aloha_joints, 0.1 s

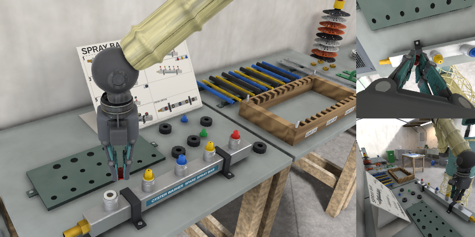R joints 132 -5 41 93 -34 -51 96, 706 158 138, -1 0 -100, -65 -76 1, 11. Torso joints 634. Base. Camera 273 530 613, 52 -68 -52, -77 -63 6
[2.309, -0.085, 0.707, 1.618, -0.593, -0.897, 1.678, 0.10, 0.634, 0.000, 0.000, 0.000]

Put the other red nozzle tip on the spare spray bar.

[2.305, -0.087, 0.709, 1.621, -0.604, -0.886, 1.689, 0.08, 0.635, 0.000, 0.000, 0.000]
